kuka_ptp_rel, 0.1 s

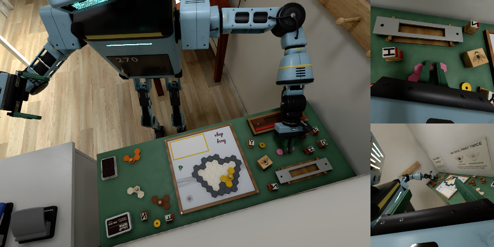R joints 45 52 9 120 -51 69 -12, 396 -236 381, 17 98 -7, 91 -18 -38, 110. L joints 28 96 -44 92 -90 14 7, 448 639 23, 64 6 -76, 9 -100 0, 13. Torso joints 458. Base. Camera 727 242 847, -45 -5 -89, -1 100 -6

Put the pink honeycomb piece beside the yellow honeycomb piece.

R: PTP_REL {A1 -0.06, A2 0.00, A3 0.07, A4 -0.01, A5 0.03, A6 0.03, A7 -0.02}
L: PTP_REL {A1 0.24, A2 1.30, A3 0.06, A4 0.87, A5 1.09, A6 0.26, A7 -0.18}
L: GRIP(7.6)
